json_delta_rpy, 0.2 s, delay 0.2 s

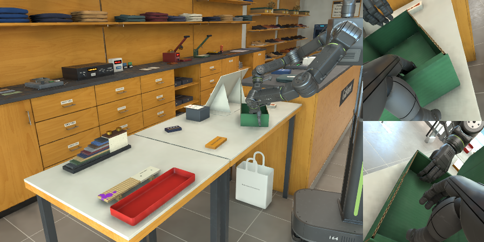R 485 -68 906, -6 0 -100, 0 100 0, 43, tips 12 11 105, 17 67 105, 4 67 105, -11 68 103, -23 69 91. L 457 133 828, -21 -3 -98, -19 98 1, 52, tips 13 -10 104, 17 -71 105, 3 -77 105, -10 -73 102, -23 -75 92. Base. Camera 298 1811 1372, 34 -89 -31, -94 -35 -3

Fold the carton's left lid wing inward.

{"right": {"position": {"x": -2.4, "y": 11.1, "z": -26.5}, "rotation": {"roll": 0.3, "pitch": -0.7, "yaw": -1.3}, "grip": 0.55}, "left": {"position": {"x": -0.2, "y": -2.0, "z": 24.1}, "rotation": {"roll": 0.4, "pitch": -2.0, "yaw": 0.0}, "grip": 0.57, "middle": {"middle_x": 0.0, "middle_y": 2.8, "middle_z": -0.7}, "little": {"little_x": 0.0, "little_y": 1.0, "little_z": -0.1}}}
